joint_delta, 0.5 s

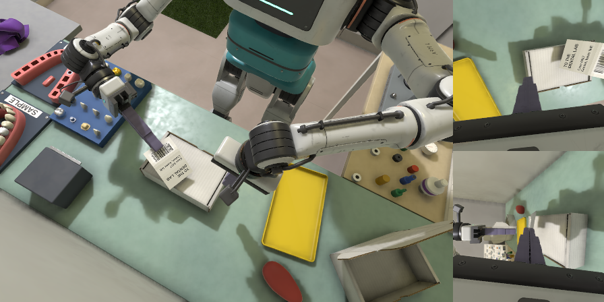R joints 35 31 -18 95 -88 74 -139, 538 -89 975, 23 88 -42, -10 -41 -91, 0. L joints 106 29 -107 85 111 -75 53, 519 105 954, 0 -18 -98, 2 -98 18, 0. Torso joints 342. Camera 705 143 1541, -39 -13 -91, -49 87 9

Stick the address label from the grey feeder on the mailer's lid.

R596419424321564619333502 L496488501496498503507500
